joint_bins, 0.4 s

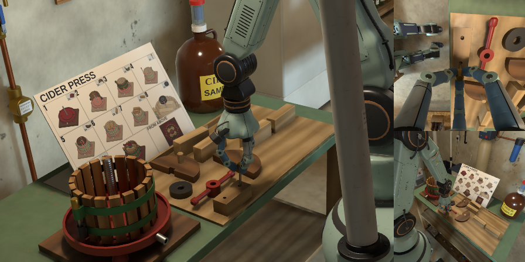R joints -4 11 139 0 22 32, 297 26 100, 0 1 -100, 89 -46 0, 11, tips 0 -12 146, 12 7 146, -13 7 146. Torso joints 270. Base. Camera -475 1050 865, 58 -67 -46, -78 -62 -8

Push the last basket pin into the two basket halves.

126 105 122 128 158 130 0 128 125 130 131 131 130 125 130 130 128 128 128 128
